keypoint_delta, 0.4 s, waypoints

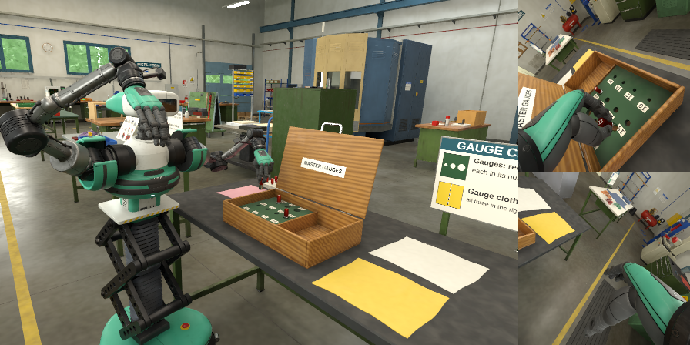R -275 132 854, 0 100 0, 75 0 -66, 96, tips 15 -12 123, 21 106 124, 4 106 125, -13 107 122, -28 104 102. L 18 398 1425, -1 100 0, -42 0 91, 7, tips 15 -34 124, 24 -53 125, 7 -60 125, -10 -43 56, -22 -42 51. Base. Camera 573, 1 25 97, 100 -3 0

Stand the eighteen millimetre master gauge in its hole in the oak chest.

R500500500 L495551479506501493497500506t500486495i499503499m499512495r500500500l500500500 B500500500
